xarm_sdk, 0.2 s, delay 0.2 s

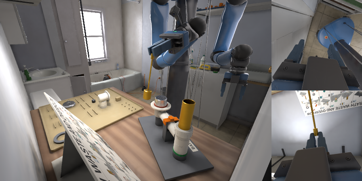R 473 -293 1222, 50 -80 -33, 84 54 -3, 11. L 308 154 971, 12 -3 -99, -64 -77 -5, 70. Base. Camera 925 -356 1268, -92 0 -39, 0 100 -1
right.set_servo_cartesian([473.0, -293.0, 1222.2, -174.8, 70.8, 127.3])
right.set_gripper_position(99)
left.set_servo_cartesian([308.2, 154.4, 970.5, -176.9, -6.0, -40.1])
left.set_gripper_position(633)
base.move(0.0, 0.0, 0.0)

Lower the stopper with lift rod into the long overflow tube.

right.set_servo_cartesian([539.6, -223.4, 1268.9, -178.9, 68.0, 123.8])
right.set_gripper_position(4)
left.set_servo_cartesian([308.1, 154.6, 970.5, -177.0, -6.1, -40.1])
